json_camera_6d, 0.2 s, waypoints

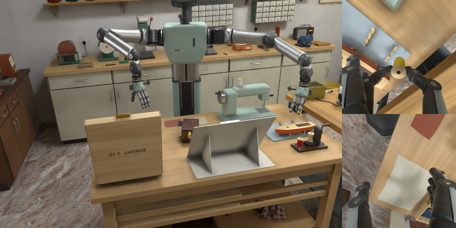R -208 -75 1933, 5 91 41, 66 27 -70, 126, tips 0 -75 145, 23 74 147, 0 74 147, -23 74 147. L 825 -37 1888, 0 93 37, 69 -27 67, 23, tips 0 21 145, 23 -88 140, 0 -20 146, -23 -80 145. Base. Camera 1675, -4 -91 -41
{"right": {"position": [-0.208, -0.075, 1.933], "rotation": [0.746, -0.308, 0.590, 0.664, 0.272, -0.697], "gripper": 0.126, "thumb": [0.000, -0.075, 0.145], "index": [0.023, 0.074, 0.147], "middle": [0.000, 0.074, 0.147], "ring": [-0.023, 0.074, 0.147]}, "left": {"position": [0.825, -0.037, 1.888], "rotation": [-0.726, -0.259, 0.637, 0.687, -0.268, 0.675], "gripper": 0.023, "thumb": [0.000, 0.021, 0.145], "index": [0.023, -0.088, 0.140], "middle": [0.000, -0.020, 0.146], "ring": [-0.023, -0.080, 0.145]}, "base": [0.000, 0.000, 0.000]}

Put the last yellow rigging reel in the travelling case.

{"right": {"position": [-0.208, -0.075, 1.933], "rotation": [0.746, -0.308, 0.590, 0.664, 0.272, -0.697], "gripper": 0.126, "thumb": [0.000, -0.075, 0.145], "index": [0.023, 0.074, 0.147], "middle": [0.000, 0.074, 0.147], "ring": [-0.023, 0.074, 0.147]}, "left": {"position": [0.823, -0.071, 1.871], "rotation": [-0.726, -0.262, 0.635, 0.687, -0.269, 0.675], "gripper": 0.009, "thumb": [0.000, 0.011, 0.142], "index": [0.023, -0.086, 0.141], "middle": [0.000, -0.005, 0.141], "ring": [-0.023, -0.080, 0.145]}, "base": [0.000, 0.000, 0.000]}
